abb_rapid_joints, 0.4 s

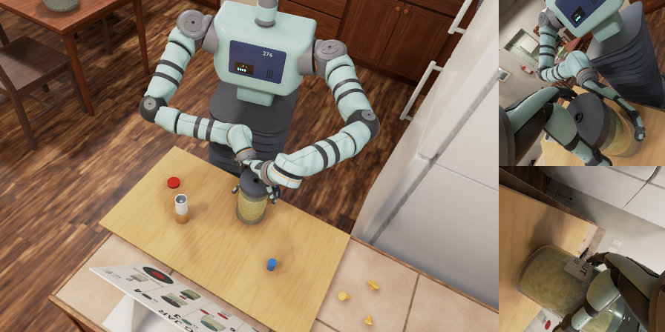R joints 63 22 -75 104 12 -64 18, 484 109 1005, 91 0 -41, -1 100 0, 81, tips 12 -23 97, 18 102 96, 4 101 99. L joints 83 45 -66 70 162 -110 -49, 489 113 1089, -2 -1 -100, 62 79 -2, 81, tips 13 21 97, 18 -102 96, 3 -101 99. Torso joints 318. Base. Camera 1125 164 1930, -63 -8 -77, -24 97 10
T_ROB_R: MoveAbsJ [62.6,22.3,-75.3,104.4,12.4,-63.7,17.9], vmax, fine, tool0;
T_ROB_R: g_MoveTo 80.6;
T_ROB_R: Set_thumb [11.9,-22.9,96.9];
T_ROB_R: Set_index [17.6,101.7,96.4];
T_ROB_R: Set_middle [3.6,101.2,98.8];
T_ROB_L: MoveAbsJ [83.1,44.9,-66.4,70.4,161.5,-109.9,-49.3], vmax, fine, tool0;
T_ROB_L: g_MoveTo 80.6;
T_ROB_L: Set_thumb [13.4,21.4,97.3];
T_ROB_L: Set_index [17.7,-101.8,96.4];
T_ROB_L: Set_middle [3.1,-100.5,98.8];
Set_torso [317.6];
Set_base [0.0,0.0,0.0];

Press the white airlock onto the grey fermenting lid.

T_ROB_R: MoveAbsJ [61.9,22.3,-74.8,107.6,13.6,-67.3,18.0], vmax, fine, tool0;
T_ROB_R: Set_thumb [12.8,-22.0,97.0];
T_ROB_R: Set_index [17.5,100.2,97.4];
T_ROB_R: Set_middle [3.8,101.0,99.0];
T_ROB_L: MoveAbsJ [83.1,45.9,-66.0,71.9,160.6,-107.8,-47.7], vmax, fine, tool0;
T_ROB_L: Set_thumb [13.2,21.1,97.4];
T_ROB_L: Set_index [17.7,-99.3,98.4];
T_ROB_L: Set_middle [3.3,-100.1,99.2];
Set_base [-0.1,0.0,0.0];
